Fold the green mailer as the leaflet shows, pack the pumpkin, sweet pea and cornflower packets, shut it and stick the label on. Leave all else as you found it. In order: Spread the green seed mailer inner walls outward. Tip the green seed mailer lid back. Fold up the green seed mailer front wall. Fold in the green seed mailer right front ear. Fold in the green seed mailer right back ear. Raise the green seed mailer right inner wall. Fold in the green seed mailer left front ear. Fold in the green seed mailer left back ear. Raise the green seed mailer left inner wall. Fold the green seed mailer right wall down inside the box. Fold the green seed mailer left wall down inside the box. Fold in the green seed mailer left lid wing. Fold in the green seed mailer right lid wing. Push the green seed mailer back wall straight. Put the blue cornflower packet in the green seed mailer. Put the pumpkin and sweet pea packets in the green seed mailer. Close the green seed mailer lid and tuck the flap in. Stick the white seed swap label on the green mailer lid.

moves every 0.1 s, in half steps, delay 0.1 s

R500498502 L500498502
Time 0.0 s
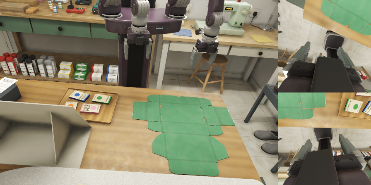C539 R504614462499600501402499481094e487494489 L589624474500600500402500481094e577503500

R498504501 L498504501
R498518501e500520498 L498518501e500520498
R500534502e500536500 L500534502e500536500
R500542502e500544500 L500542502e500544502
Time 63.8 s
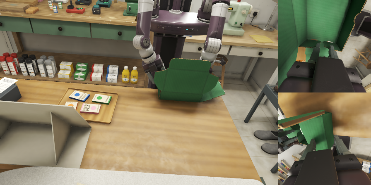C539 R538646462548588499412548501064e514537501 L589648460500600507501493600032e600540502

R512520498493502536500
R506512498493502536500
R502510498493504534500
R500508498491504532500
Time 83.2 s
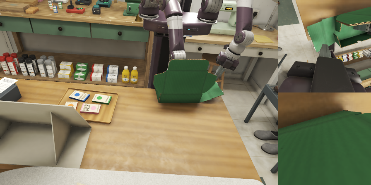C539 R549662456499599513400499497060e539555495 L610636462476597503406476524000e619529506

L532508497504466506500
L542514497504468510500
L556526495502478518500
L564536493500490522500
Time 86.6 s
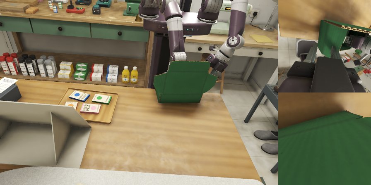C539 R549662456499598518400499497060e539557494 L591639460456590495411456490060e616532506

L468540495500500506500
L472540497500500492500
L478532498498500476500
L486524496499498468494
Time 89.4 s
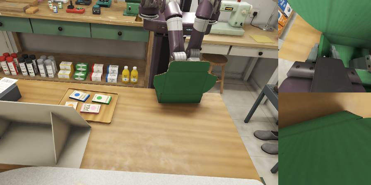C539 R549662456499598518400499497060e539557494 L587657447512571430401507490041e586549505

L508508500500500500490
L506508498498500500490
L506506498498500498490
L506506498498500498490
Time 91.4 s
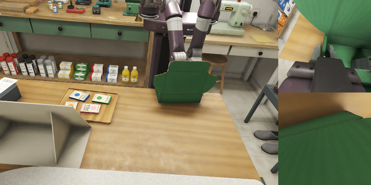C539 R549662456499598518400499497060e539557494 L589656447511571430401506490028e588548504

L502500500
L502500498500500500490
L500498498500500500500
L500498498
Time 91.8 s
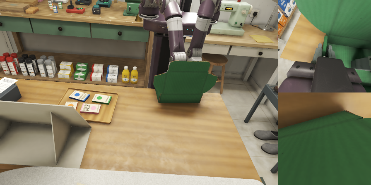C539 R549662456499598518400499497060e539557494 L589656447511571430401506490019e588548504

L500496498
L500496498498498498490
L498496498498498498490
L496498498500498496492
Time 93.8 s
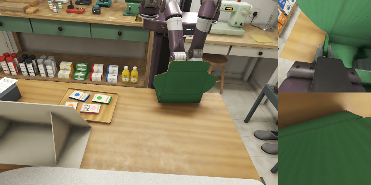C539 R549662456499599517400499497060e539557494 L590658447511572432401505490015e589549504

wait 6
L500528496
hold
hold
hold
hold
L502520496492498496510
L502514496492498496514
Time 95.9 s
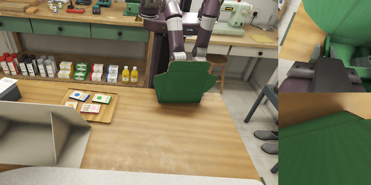C539 R549662456499598518400499497060e539557494 L590656448501576435400495493029e594546504

L496476512524500520500
L496470516528498510500
L496466522532498501500
L498462524536502493496
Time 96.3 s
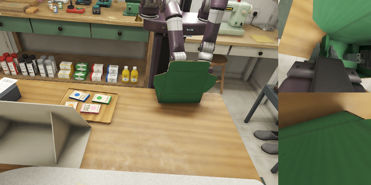C539 R549662456499598518400499497060e539557494 L588651451489584448402482491032e600538506

L506456522538504491500
L518450518536504491485
L544442503526502490500
L570438485516502494487
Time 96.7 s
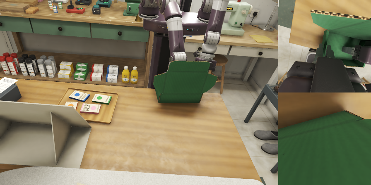C539 R549662456499598518400499497060e539557494 L590642456493595471401490489013e601528508

L579438467514504506500
L573444451512506518500
L549462425508504516500
L522480406
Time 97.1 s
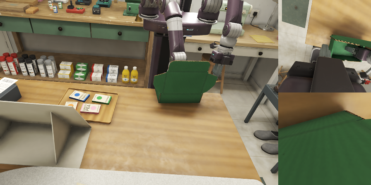C539 R549662456499598518400499497060e539557494 L605629450489598481401487491000e613523508

L483492426
L455496459
L456500505498500500500
L471506541498500502500
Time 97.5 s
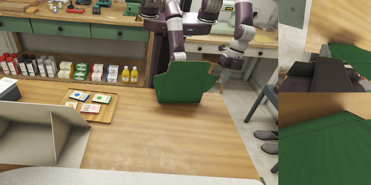C539 R549662456499598518400499497060e539557494 L604626435486598483402484491000e613530501

L481510560498500506500
L481516564500500508500
L471522557498502510500
L455526549496502512500
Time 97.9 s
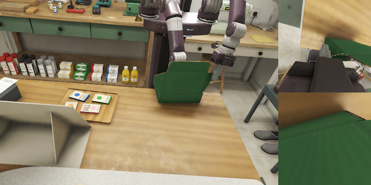C539 R549662456499598518400499497060e539557494 L598627445483597481402481491000e611524507

L441522529490502514500
L434510501482500516500
L438500477480500516500
L447496463478500516500
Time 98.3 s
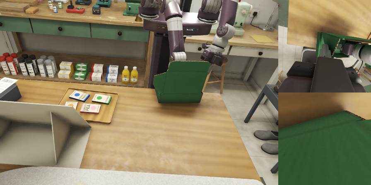C539 R549662456499598518400499497060e539557494 L587631451474592473405471494000e607524511

L461496457480498512500
L475498460484498508500
L483500466488500504500
L490500474492500502500
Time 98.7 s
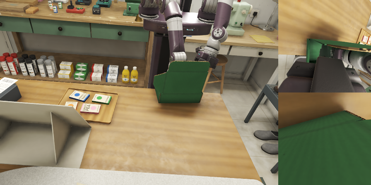C539 R549662456499598518400499497060e539557494 L579631443467586460407463497000e605530512

L496500498502500498500
L502500524510500492500
L503500548520500486500
L505502562526500484500
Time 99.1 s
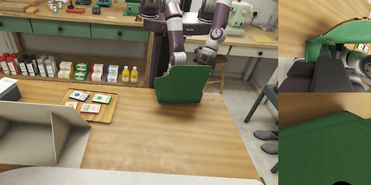C539 R549662456499598518400499497060e539557494 L578631443469586460406465497000e604529511

L505502556524500486500
L505502542518500488500
L504502522
L502500508504502498500
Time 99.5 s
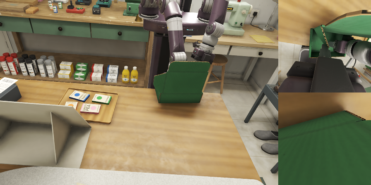C539 R549662456499598518400499497060e539557494 L578631454478594475404475492000e601522510

hold
hold
hold
hold
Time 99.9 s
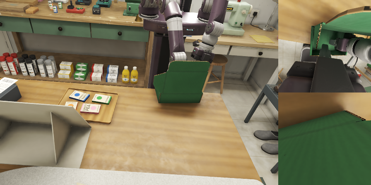C539 R549662456499598518400499497060e539557494 L578631455478595476403476493000e601521510

hold
L500500500
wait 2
R500512506 L500500500
R500504506
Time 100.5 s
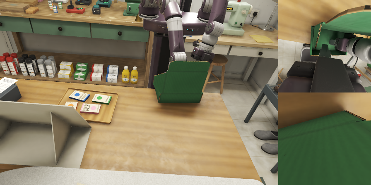C539 R549662456499598518400499497060e539557494 L578631455478595476403476493000e601521510

R500492506
R500480506500500500486
R500466508494498498500
R496456512488494498469
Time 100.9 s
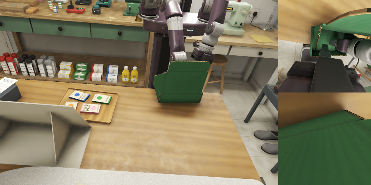C539 R550660456499598519400499497047e539555494 L579631455478595477403476493000e601521511

R492438514480490500500
R482424516474488500493 L498500502502500498510
R448436513480492498500 L490504504508500492500
R412458508490496498500 L482506508516498486512
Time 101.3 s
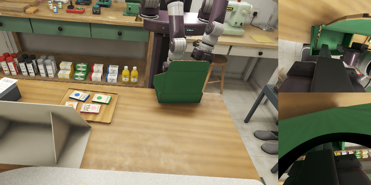C539 R548647458499600504400500490010e537537501 L578631455478595477403476493009e600521511

R394476502 L476510506520498480500
R392480494498500498500 L476516506522498476515
R411464470492500492500 L480532506522498476500
R435448445486500484490 L484548506518500482523
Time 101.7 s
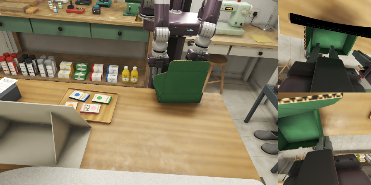C539 R527641459502600499401502489010e524528504 L574633456492599491401491489036e593525507

R459442421484500482500 L492562502508500490500
R478446408484500482500 L500572500
R496462400490500488500 L504576498
R512478400494500494500 L506574498
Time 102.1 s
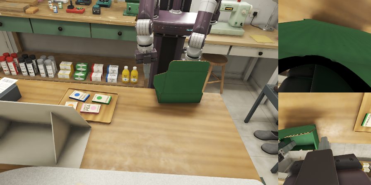C539 R517629443515598488402513488000e514528503 L571646456501600500401501488059e588538501

R535490431 L504562498
R553496471 L504546498
R544500517 L504526502
R521504550500500498500 L502512504
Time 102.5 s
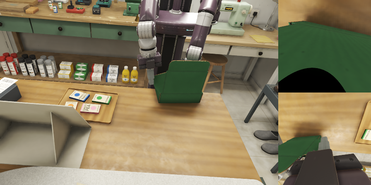C539 R523627427517598487402516488000e516537497 L572660455501600500401501489059e587548498

R507508564500500494500 L500508504
R505516566500500492500 L500508502
R517520560500500490500 L500512500
R535524553498498488500 L500516500
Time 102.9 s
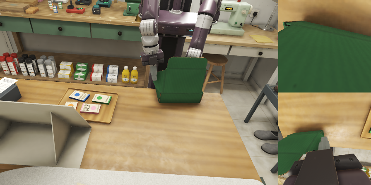C539 R526628439521597485403519488000e517529502 L572662456500600499401500489059e587550497

R555520535492498484500
R566510513486500480500
R566500491482500480500
R560494475480500482500
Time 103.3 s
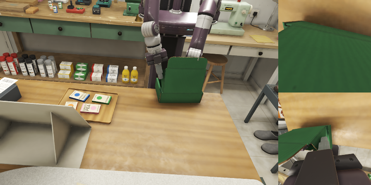C539 R536632447532592479405529486000e519526505 L572662456500600500401500488059e587551497

R551494469484500486500
R535496467488500490500
R525498470490500494500
R514500476492502496500
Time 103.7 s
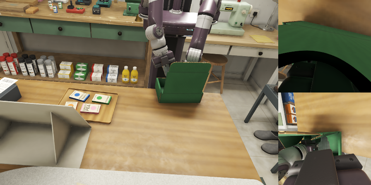C539 R546631441541586469409537482000e521529505 L572662455500600500401500488059e587551497

R504500498500502502500
R494498522508500510500
R487498544516498516500
R485500556522498520500
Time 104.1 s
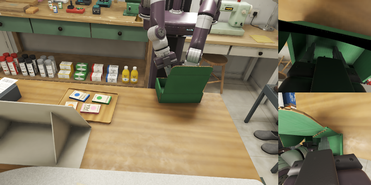C539 R547631441539587468408535483000e523529505 L572662455500600500401500488059e587551497

R485500552522500518500
R487500540516500514500
R494500522510500508500
R498500508504500504500
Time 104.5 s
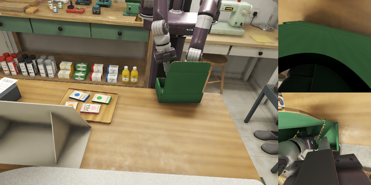C539 R544631451528594480404525486000e525523507 L572662455500600500401500488059e587551497

hold
hold
R486500506 L502508502
R468500513 L502500502
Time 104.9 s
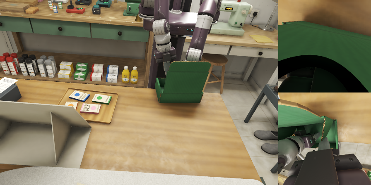C539 R544631452526595482404524487000e525523507 L572662455500600500401500488059e587551497

R444498523 L500490502
R425498531500500500510 L500478502
R413498536500500502506 L498472500496500502500
R405500538502500504500 L494476496492500504504
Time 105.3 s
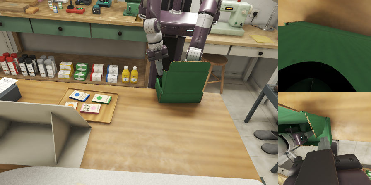C539 R532631456527595482404524487010e518521510 L572660455500600500401500488059e587548498

R401502534506504506507 L486486486482502508500
R401504530508506510523 L478498478474502510500
R399504530510506512500 L475502472470502511500
R397504530512506514512 L475500472468502513505
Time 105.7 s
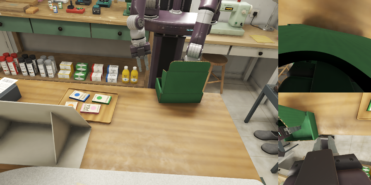C539 R512631463523596484403521489025e507519513 L569657452495599487401494490063e587545500

R397504528512508516500 L474498474468502515500
R397504528512508516513 L475500472468502515500
R399504530512508516500e478508502 L479498466474504510500e492512492
R399502528510508516510e482508504 L485498462482506504500e494514486
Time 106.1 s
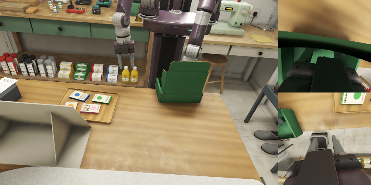C539 R489632469513599491401513495050e498520514 L563657445485592465402482494068e586545501

R404502526510508514500 L491498460490506500500
R412502524510506512505 L495498460494506498500
R432500519508504510500 L497498460496508496500
R456500515506504508500 L499498462498508494500
